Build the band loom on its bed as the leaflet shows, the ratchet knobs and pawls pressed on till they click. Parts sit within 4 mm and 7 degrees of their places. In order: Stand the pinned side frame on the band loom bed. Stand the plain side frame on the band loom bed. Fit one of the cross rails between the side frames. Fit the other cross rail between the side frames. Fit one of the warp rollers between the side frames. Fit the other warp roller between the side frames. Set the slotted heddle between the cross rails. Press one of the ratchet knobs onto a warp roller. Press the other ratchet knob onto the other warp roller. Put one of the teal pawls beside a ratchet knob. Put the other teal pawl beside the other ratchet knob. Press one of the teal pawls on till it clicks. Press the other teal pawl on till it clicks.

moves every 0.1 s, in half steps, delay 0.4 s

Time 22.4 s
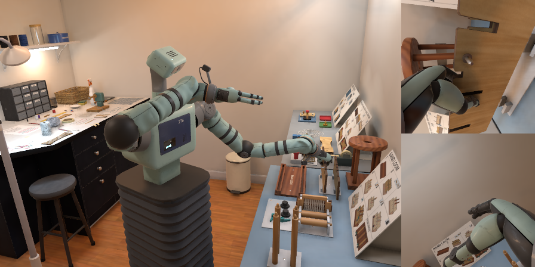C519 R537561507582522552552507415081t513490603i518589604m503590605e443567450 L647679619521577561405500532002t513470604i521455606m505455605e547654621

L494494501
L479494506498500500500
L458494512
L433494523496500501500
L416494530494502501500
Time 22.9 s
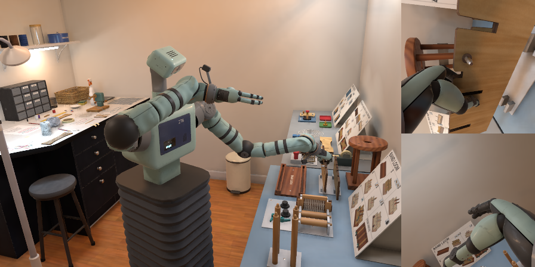C519 R537561507582522552552507415081t513490603i518589604m503590605e443566450 L647678619521577561405501532002t513470604i521455606m505455605e547654621

L405494535492502502500
L401494535492502502500
L399494536494502501500
L399494536494502501500e413522537
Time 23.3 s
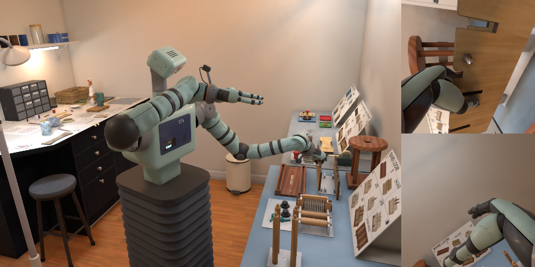C519 R537561507582522553552507415081t513490603i518589604m503590605e443566450 L639678622521578559405501532002t513470604i521455606m505455605e539659624

L401494533494500501500e413516535
L408498532494500501500
L435510525494500501500
L464520513
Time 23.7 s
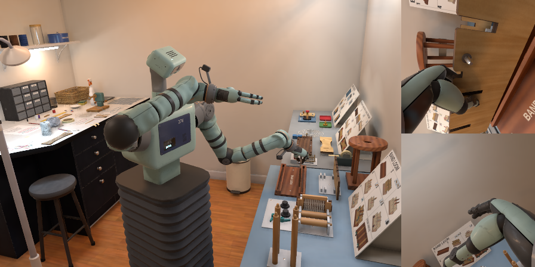C519 R537561507582522553552507415081t513490603i518589604m503590605e443567450 L615678630522581554406503535002t513470604i521455606m505455605e516668634

L485514505
L494502501
hold
hold
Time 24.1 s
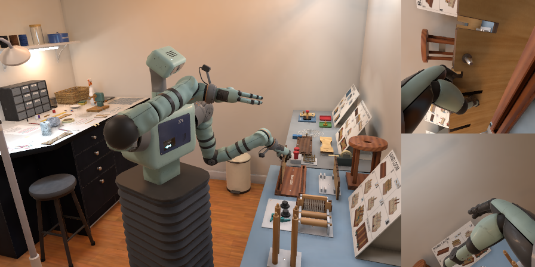C519 R537561507582522553552507415081t513490603i518589604m503590605e443567449 L600679635523584550407504535002t513470604i521455606m505455605e503669638

L498502500500502500500
L498510500
L496514501
L498514500
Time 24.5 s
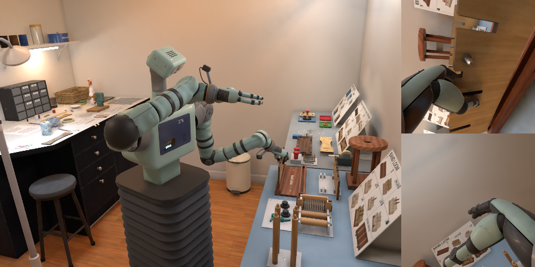C519 R537561507582522552552507415081t513490603i518589604m503590605e444567449 L598681636522584550406504535002t513470604i521455606m505455605e501669638

L498514500
L498514500
L498508498i491528483
hold
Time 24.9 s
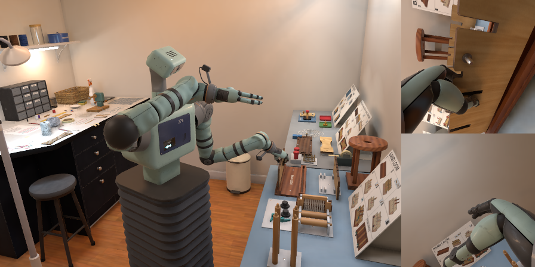C519 R537561507582522552552507415081t513490603i518589604m503590605e444567449 L598684636522584550407503536002t513470604i521455606m505455605e499669639

hold
L499498504
L499498506
L499500504504500497500
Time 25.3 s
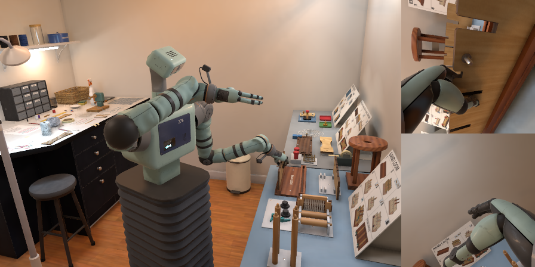C519 R537561507582522552552507415081t513490603i518589604m503590605e444567449 L598687636522584550407504536002t513470604i521455606m505455605e499669639

L498504498506500497500
L495506497506500499500
L495504497506500499500
L498500498
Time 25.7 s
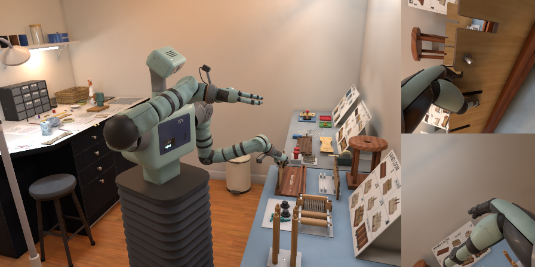C519 R537561507582522552552507415081t513490603i518589604m503590605e444567449 L598687637523583550407504536002t513470604i521455606m505455605e498669639

hold
hold
Lt506463478i493522489m498516490
Lt502486495i498508497m499506497
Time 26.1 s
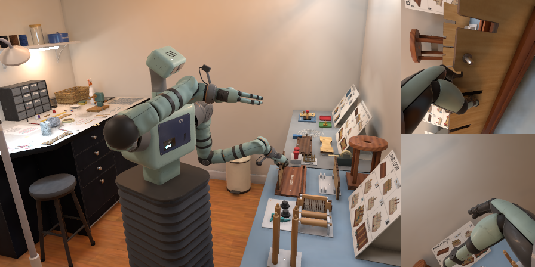C519 R537561507582522552552507415081t513490603i518589604m503590605e444567449 L598689636524581554407503536002t513470604i521455606m505455605e498670638

Lt500501500i500499500m500499500
L498498500t500501500i499499500m500499500
Lt500501500i499498500m500499500
Lt500501500i499498500m500498500
Lt500504499i500493499m500495499
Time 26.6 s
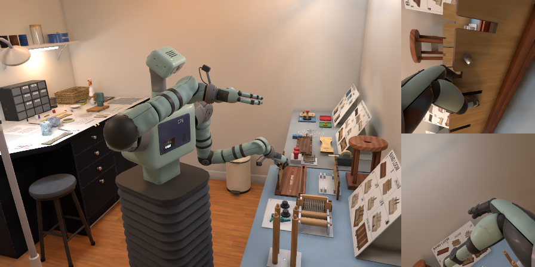C519 R537561507582522552552507415081t513490603i518589604m503590605e444567449 L598689636524581554407503536004t513471604i521455606m505455605e498670638

Lt500509500i500489499m500489500
Lt500507500i500491499m500491500
Lt500503500
L498488500i500499500
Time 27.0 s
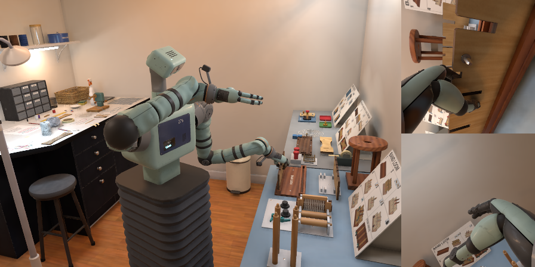C519 R537561507582522552552507415081t513490603i518589604m503590605e444567449 L598689636524581554407503536010t513474604i520451606m505451605e498670638

L498468500t500499500
L498448500
L498434500
L507434497t500501500i500499500m500499500
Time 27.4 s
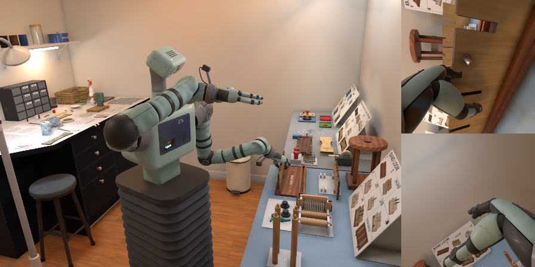C519 R537561507582522552552507415081t513490603i518589604m503590605e444567449 L598689636524581554407503536024t513480604i520443605m505443605e498670638

L540452486
L571472476
L588488469500498502500i500499500
L597496465
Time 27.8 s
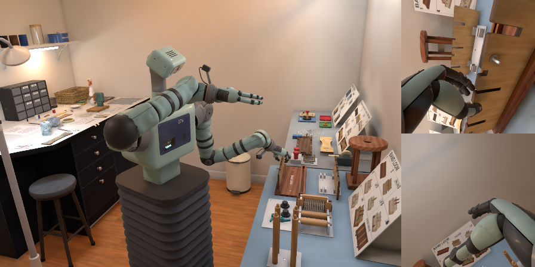C519 R537561507582522552552507415081t513490603i518589604m503590605e444567449 L599676636524581554407503536024t513479604i520443605m505442605e503670637

L599498465500498500500
L597498465502498500500
L595500465502498500500
L595502465
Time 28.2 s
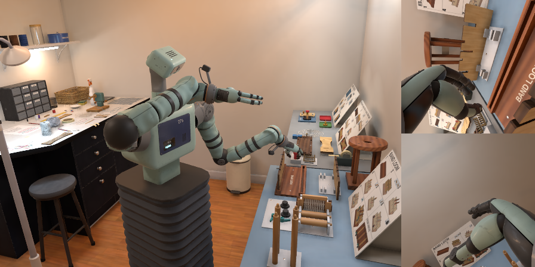C519 R537561507582522552552507415081t513490603i518589604m503590605e444567449 L615673630522581554406502535026t513480604i520442606m505442605e517668633

L597502465500500500500
L595502465500500500500
L582502470
L565500475500500498500
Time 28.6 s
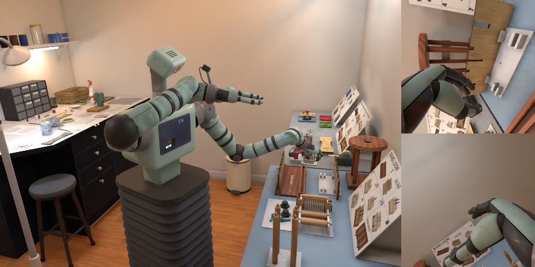C519 R537561507582522552552507415081t513490603i518589604m503590605e444567450 L637673623520581556406500533026t513480604i520441606m505442605e537660626

L542498484
L523496492500500498500
hold
hold
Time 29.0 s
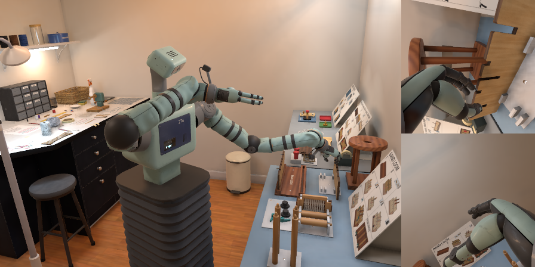C519 R537561507582522552552507415081t513490603i518589604m503590605e443566450 L658675616519581556405499532026t513480604i520441606m505442605e557643616

L498498498
hold
hold
L496514501
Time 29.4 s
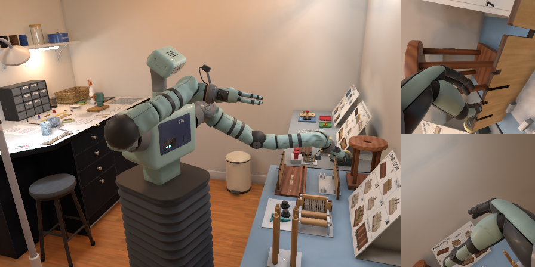C519 R537561507582522552552507415081t513490603i518589604m503590605e443566450 L662675615519581556405500532026t513480604i520441606m505442605e560639614

L496536501
L496546501
L496546501t500498500i500504500m500503500
L496542499t500496500i500506500m500505500
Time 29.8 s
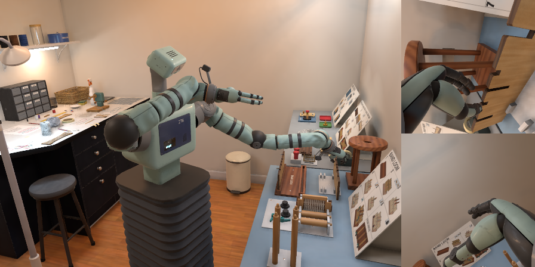C519 R537561507582522552552507415081t513490603i518589604m503590605e443566450 L662675614519581556405500532026t513480604i520441606m505442605e560639614

L496532499i500506500
L496516501t500496500i500506500m500505500
Lt500497500i500506500m500505500
Lt500497500i500506500m500505500
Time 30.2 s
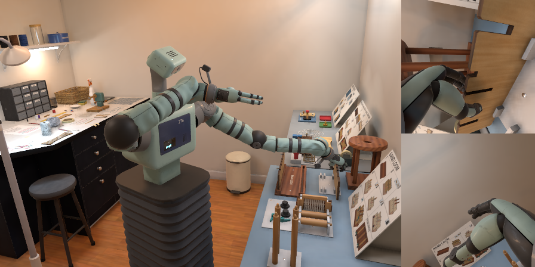C519 R537561507582522552552507415081t513490603i518589604m503590605e443566450 L662688615519581556405500532022t513478604i520444606m505444605e561638612

Lt500497500i500506499m500505500
Lt500496500i500507499m500505500
Lt500496500m500505500
Lt500501500i499500500m500505500
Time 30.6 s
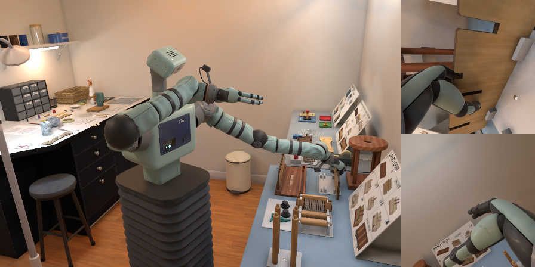C519 R537561507582522552552507415081t513490603i518589604m503590605e443566450 L662690615519581556405500532012t513475604i520451606m505450605e561637611

L496496499t501490497i498505498m500504498
Lt503471487i496514493m499512492
Lt507457472i494522487m498518486
Lt508456468i492523486m499521485
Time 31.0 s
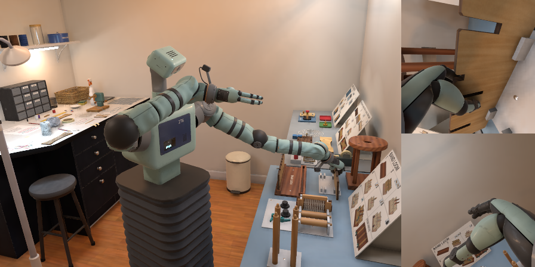C519 R537561507582522552552507415081t513490603i518589604m503590605e443566450 L662690615519581556405500532006t513474605i521455606m505454606e561637611

Lt507455468
Li492524486
Lt507457469
L496488501
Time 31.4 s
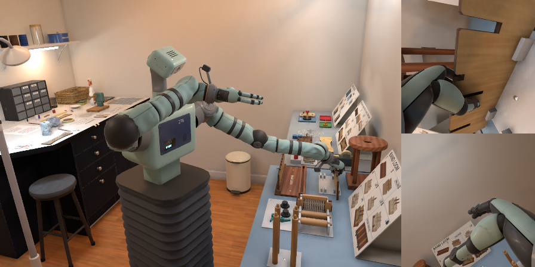C519 R537561507582522552552507415081t513490603i518589604m503590605e443566450 L662690615519581556405500532002t513471604i521456605m504456604e561637611

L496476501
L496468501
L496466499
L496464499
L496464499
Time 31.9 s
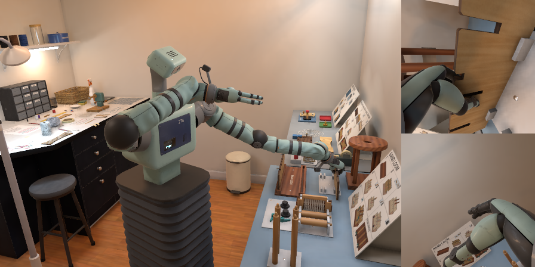C519 R537561507582522552552507415081t513490603i518589604m503590605e443566450 L662689615519581556405500532002t513471604i520456605m505456604e561638612

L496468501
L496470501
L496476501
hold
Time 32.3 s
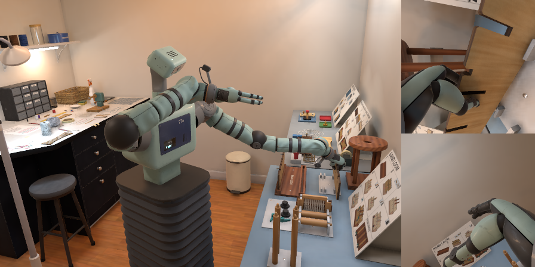C519 R537561507582522552552507415081t513490603i518589604m503590605e443566450 L662684614519581556405500532002t513471604i520456605m505456604e560639613

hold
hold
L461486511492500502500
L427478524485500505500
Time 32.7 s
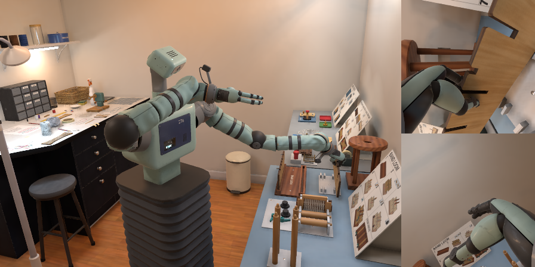C519 R537561507582522552552507415081t513490603i518589604m503590605e443566450 L662678615519581556405500532002t513471604i520456605m505456604e560639614

L413482533483502505500t506457469i493525484
L411488535483502505500
L411492535483502505500
L415496533483502505500t505457469m498519487e437542534
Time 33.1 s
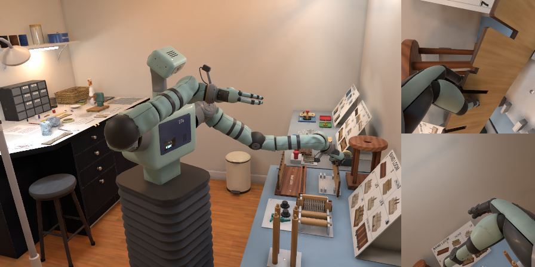C519 R537561507582522553552507415081t513490603i518589604m503590605e443566450 L659678615519582554405500532002t514471604i520455606m505457604e557643616

L420498530485502505500
L430500528487500505500
L450510518491500504500
L473518509494500503500
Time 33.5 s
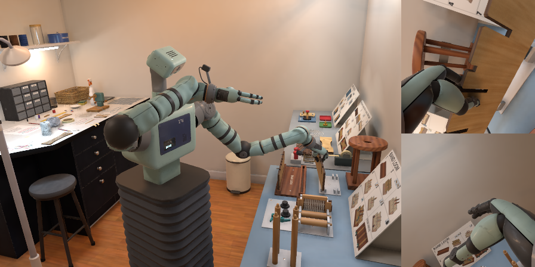C519 R537560507582522553552507415081t513490603i518589604m503590605e443567449 L638676623516590540406502534002t514471604i520455605m505457604e539659626

L489510504
L494500501
hold
hold
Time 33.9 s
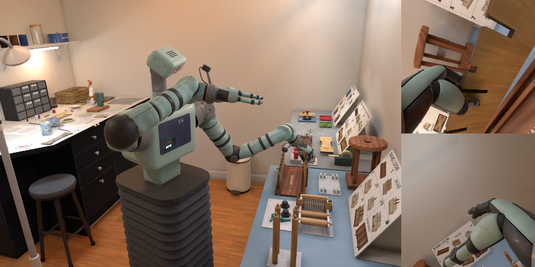C519 R537561507582522553552507415081t513490603i518589604m503590605e443567450 L625678627515594532406503535002t514471604i520456605m505456604e530663630

L498496500500504498500
L498496500498508498500
L496496501498508498500
L496496501500508498500
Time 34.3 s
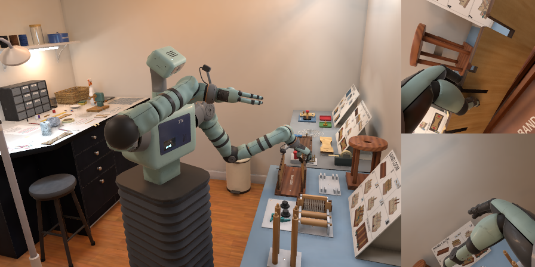C519 R537561507582522552552507415081t513490603i518589604m503590605e443567449 L624679628514594532406502535002t514471604i520456605m505456604e529664630

hold
hold
L498500500498500500500
L498506500
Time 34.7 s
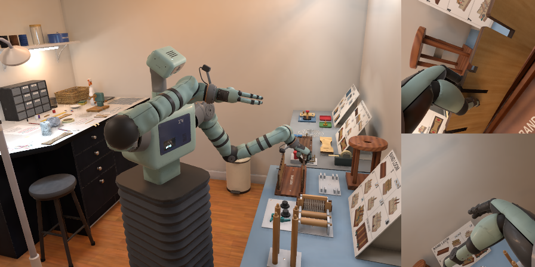C519 R537561507582522552552507415081t513490603i518589604m503590605e443567450 L625679628516594530408503539002t514471604i520456605m505456604e529663631

L498510500t504457470i493525485
L496512499
L496514499
L498512500
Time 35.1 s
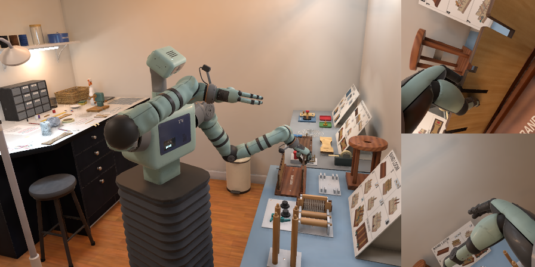C519 R537561507582522552552507415081t513490603i518589604m503590605e443567450 L625680628517594530409504541002t514471604i520456605m505456604e529663632

L498506500
hold
hold
L499496504500500498500
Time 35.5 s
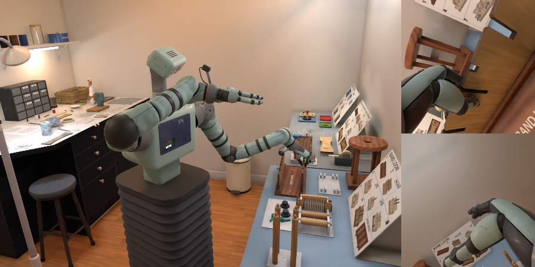C519 R537561507582522552552507415081t513490603i518589604m503590605e443567449 L625684628517594529409504540002t513471604i520455606m505456604e527664632

L500498508
L497500505502500498500
L496504499506500497500
L497506496506502497500
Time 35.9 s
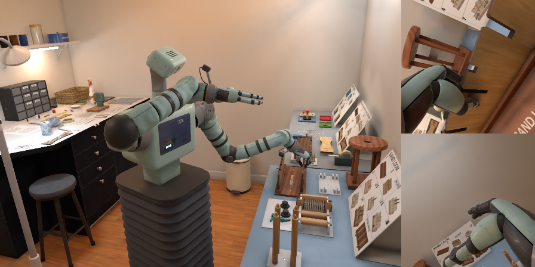C519 R537561507582522552552507415081t513490603i518589604m503590605e443567449 L625685628517594529409504540002t513471604i520456606m505456604e527664632

L497504496506502497500
L498502498
L498498500500500500500
hold
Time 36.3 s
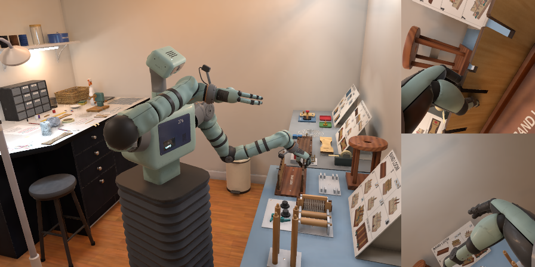C519 R537561507582522552552507415081t513490603i518589604m503590605e443567449 L625686628519593532409505541002t513471604i520455606m505456604e526665632

L498498500
Lt502464479i495519489m498515491
L498498500500500500500t500487495i498507497m499505497
L498496500t500501500i500499500m500499500
Lt500501500i500499500
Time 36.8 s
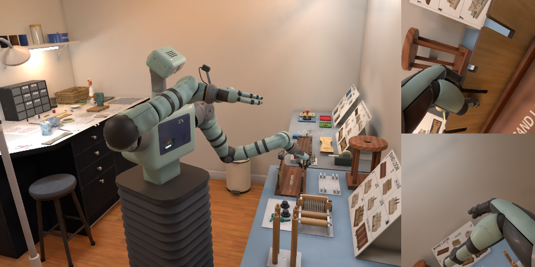C519 R537561507582522552552507415081t513490603i518589604m503590605e443567449 L625687628520592533409505541002t513471604i520455606m506456605e526665632

Lt500501500i500499500m500499500
Lt500501500i500498500m500498500
Lt500504500i500493500m500493500
Lt500509500i500489499m500488500
Lt499507500i500491499m500491500
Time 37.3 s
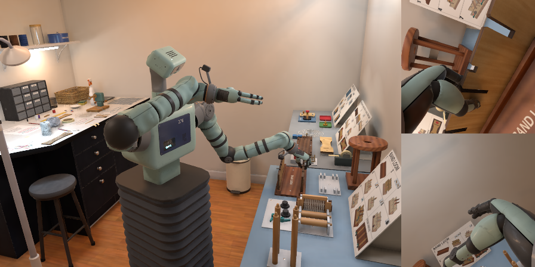C519 R537561507582522552552507415081t513490603i518589604m503590605e444567449 L625687628520592533409505541008t513473604i520453606m505454605e526665632

L498488500t500502500i500495500
L498468500t500499500
L498448498
L495436497500502500500
L494438489500508500500
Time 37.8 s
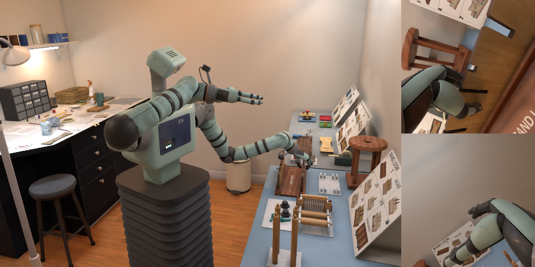C519 R537561507582522552552507415081t513490603i518589604m503590605e444567450 L625687628520592533409505541023t513480604i520444605m505444605e526665632

L492460469502520498500
L491482453504530497500
L488494449502532498500
L488496447502534498500
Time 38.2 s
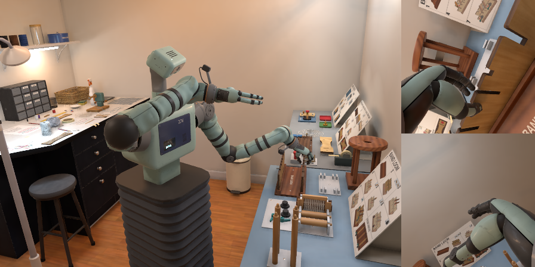C519 R537561507582522552552507415081t513490603i518589604m503590605e443567449 L624676627520592533410505542024t513479604i520443606m505443605e529663632

L490498447502536498500
L490496447502534498500e502500498
L488496447502534498500e503500495
L488498447502536498500
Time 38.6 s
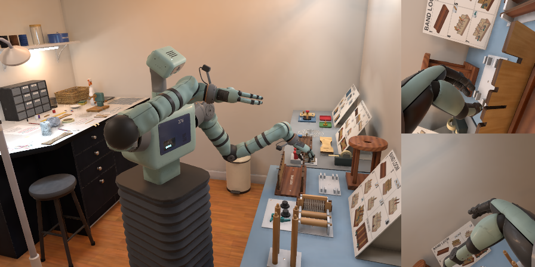C519 R537561507582522552552507415081t513490603i518589604m503590605e443567449 L623672617529591529421505561024t513479604i520443606m505443605e529663633

L488498447501536496500
L490498447501534496500
L490502449502534498500
L491506451502536498500
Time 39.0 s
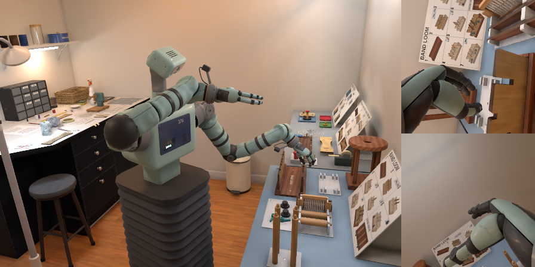C519 R537561507582522552552507415081t513490603i518589604m503590605e443567449 L621672605537590522440505580024t513479604i520443606m505443605e530663633

L489510453502536498500
L489514453502534498500e511498486
L491516455502534498500
L491520455502534498500
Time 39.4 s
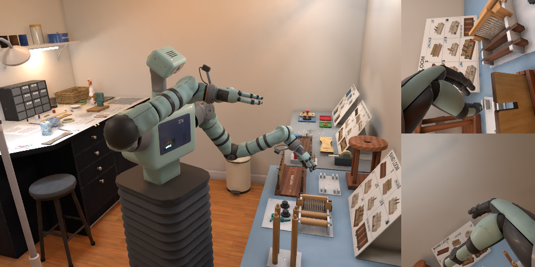C519 R537561507582522552552507415081t513490603i518589604m503590605e444567450 L620673593544589513464505593024t513479604i520443606m505443605e532661633

L490526457502534498500
L490528459502536498500
L492528459502536498500
L492528461502532498500
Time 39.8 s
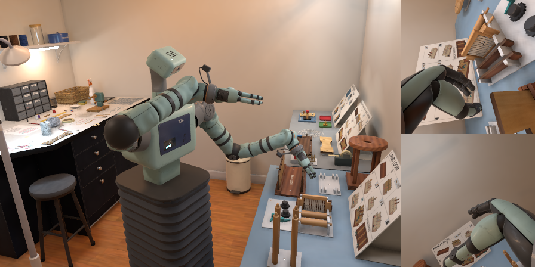C519 R537561507582522552552507415081t513490603i518589604m503590605e444567450 L618677582548588502490503599024t513479604i520443606m505443605e534661631

L494522467502528498500
L493516473502522498500
L495512483502516498500
L496506491
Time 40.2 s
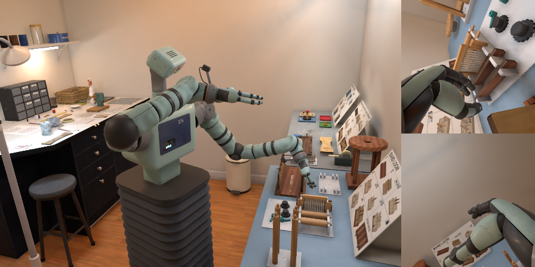C519 R537561507582522552552507415081t513490603i518589604m503590605e443567450 L617684572548587490517502599024t513479604i520443606m505443605e538659627

L497498496500504500500
hold
hold
L496520501500498500500e493508487
